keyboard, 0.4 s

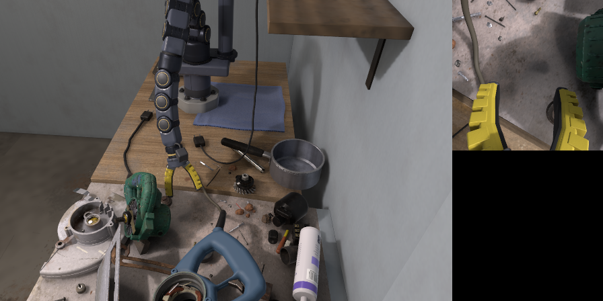R -102 653 634, 22 84 -49, -95 7 -30, 54. Camera 710, 1 64 77, 100 -2 0

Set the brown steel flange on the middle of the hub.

> a40 f8 w19 k3 e10 j3 x2
